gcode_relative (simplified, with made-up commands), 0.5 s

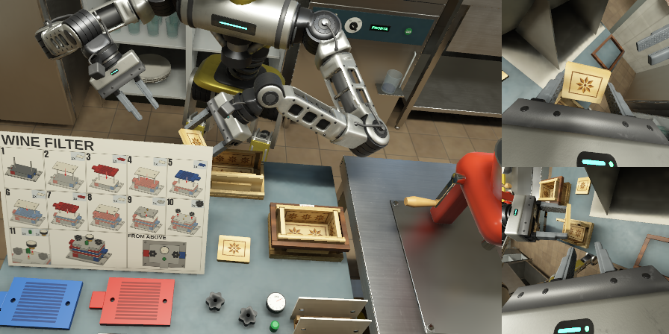R 399 -118 221, 11 65 -75, 61 -64 -47, 36. L 411 11 173, 33 -64 -69, -70 -66 28, 75. Base. Camera 1053 222 883, -65 -8 -76, -25 96 12

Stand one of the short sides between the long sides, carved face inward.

T1 G91 G1 X-1.1 Y0.0 Z-0.3 A-0.6 B15.2 C-12.8 S35.8
T2 G91 G1 X-18.5 Y-65.3 Z2.4 A-6.8 B-8.7 C-11.8 S64.7
